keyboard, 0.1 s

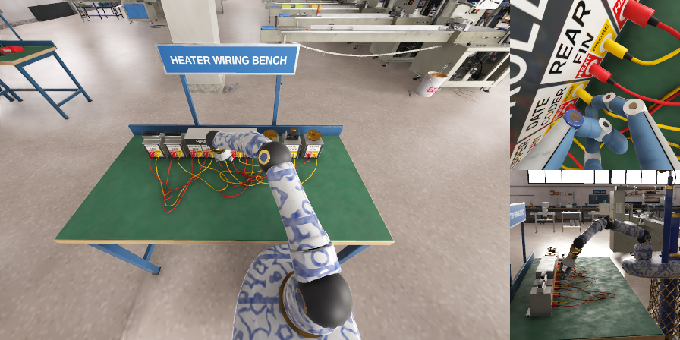R -163 668 675, 1 88 47, 2 47 -88, 13, tips 0 28 99, 7 -1 141, -8 -1 142. Base. Head 0 49. Camera 711, 0 75 66, 100 0 0

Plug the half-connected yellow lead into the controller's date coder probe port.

> z8 thumb 0 0 1
